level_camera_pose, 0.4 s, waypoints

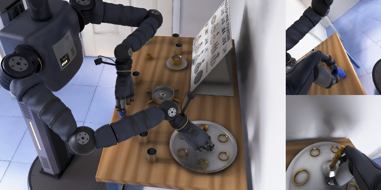R 191 1061 866, 26 93 27, 71 0 -70, 38, tips 15 9 124, 14 78 125, 6 45 63, -10 43 56, -22 41 51. L -125 1019 1042, 0 100 0, 1 0 100, 22, tips 15 -28 124, 24 -65 125, 6 -64 125, -10 -43 56, -22 -41 51. Base. Camera 1086, -3 68 74, 100 4 0
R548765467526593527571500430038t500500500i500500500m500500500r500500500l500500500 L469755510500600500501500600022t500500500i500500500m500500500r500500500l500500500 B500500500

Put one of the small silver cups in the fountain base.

R542755465522595524578498438044t500497500i501509500m500498508r500497508l500498505 L469755511500600500501500600007t501486496i499507498m500507498
